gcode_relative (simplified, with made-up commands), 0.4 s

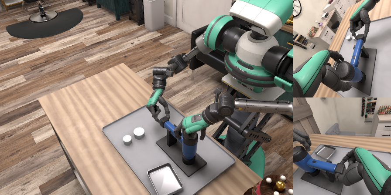R 542 -63 135, -1 69 -72, 100 1 -1, 19, tips 15 23 124, 15 68 125, 6 45 63, -10 43 56, -22 42 51. L 542 111 177, 1 0 -100, -70 71 -1, 70, tips 15 -4 124, 24 -89 126, 6 -89 125, -10 -40 66, -21 -39 60. Base. Camera 1016 555 957, -40 -63 -66, -81 58 -6

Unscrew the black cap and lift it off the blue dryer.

T1 G91 G1 X0.0 Y0.0 Z0.0 A0.0 B0.0 C0.0 S3.7
T2 G91 G1 X-1.0 Y0.5 Z0.1 A0.6 B0.3 C-42.7 S70.0
